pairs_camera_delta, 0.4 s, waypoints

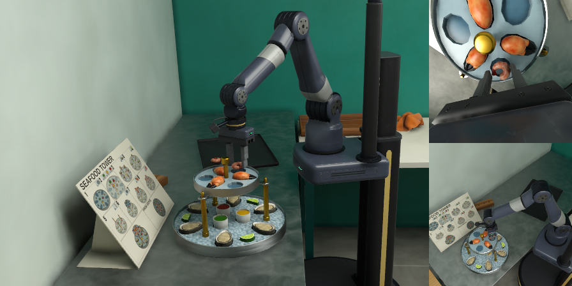R 76 63 1540, 7 95 31, -78 -14 60, 43. Base. Camera 761, -7 -95 -32

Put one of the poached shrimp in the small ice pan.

position x=+1 y=+15 z=+5 grip=-4 | base forward=+0 left=+0 turn_left=+0.0
